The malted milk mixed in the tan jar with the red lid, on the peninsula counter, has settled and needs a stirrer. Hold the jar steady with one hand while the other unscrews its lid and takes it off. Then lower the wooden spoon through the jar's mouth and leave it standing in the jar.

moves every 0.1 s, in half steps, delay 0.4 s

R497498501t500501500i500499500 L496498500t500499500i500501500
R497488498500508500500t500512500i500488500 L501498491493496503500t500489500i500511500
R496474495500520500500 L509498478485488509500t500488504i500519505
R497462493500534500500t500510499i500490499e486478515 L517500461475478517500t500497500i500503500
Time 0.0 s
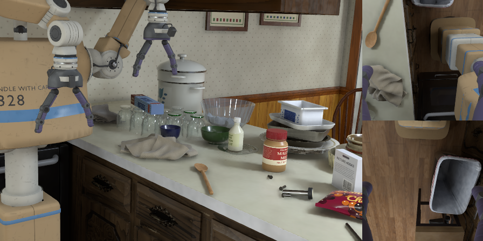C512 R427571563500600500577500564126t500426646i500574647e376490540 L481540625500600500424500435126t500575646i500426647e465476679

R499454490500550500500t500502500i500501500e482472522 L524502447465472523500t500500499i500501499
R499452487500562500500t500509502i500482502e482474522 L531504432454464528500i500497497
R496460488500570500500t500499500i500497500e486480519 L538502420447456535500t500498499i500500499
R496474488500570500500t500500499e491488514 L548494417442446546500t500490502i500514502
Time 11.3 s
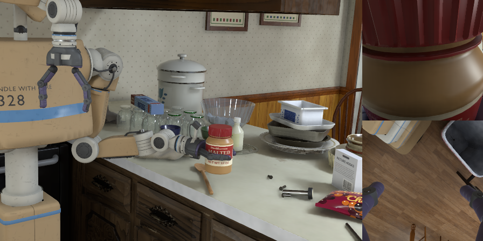C512 R427556558500600500598500478100t500441646i500558647e371483545 L537603616589507454454500411040t500533643i500477642e420610660

L392482427500544500500
L394482431500542500500t500465487i500543480
L393482433502542501500
L391482433502544501500
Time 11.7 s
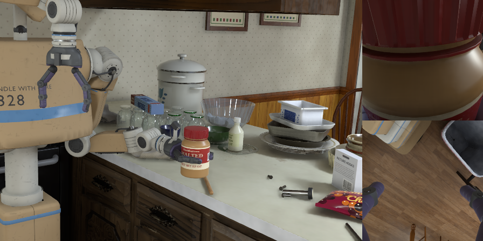C512 R427556558500600500598500478100t500441646i500558647e371483545 L516601598571507430430500429040t500533643i500477642e414608668

L390480435500544500500
L387482439500542500500e517506499
L385480439500542500500
L384480441502542501500
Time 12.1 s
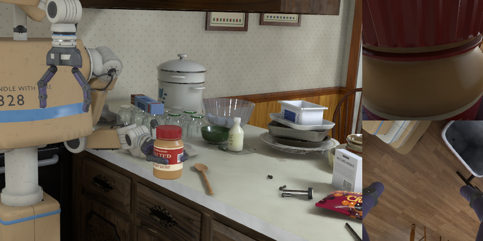C512 R427556558500600500598500478100t500441646i500558647e371483545 L493598583547507412412500453040t500533643i500477642e414607672

L385482446502542501500
L385482449500542500500
L383482450500542500500e530514464
L384482451502542501500e530514453
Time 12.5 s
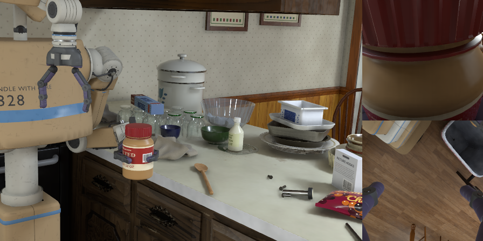C512 R427556558500600500598500478100t500441646i500558647e371483545 L472595571523506403403500477040t500533643i500477642e415607672

L391484455503538499500
L404484461503534499500
L421488467502528501500
L441490474500522500500
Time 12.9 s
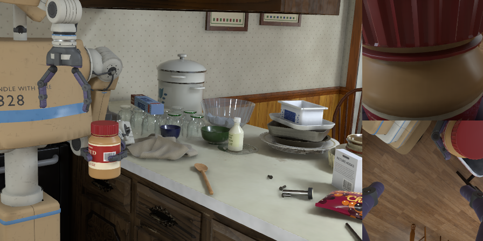C512 R427556558500600500598500478100t500441646i500558647e371483546 L448592559494506400400500506040t500533643i500477642e420609667

L465492488
hold
L497496501503502499500
hold
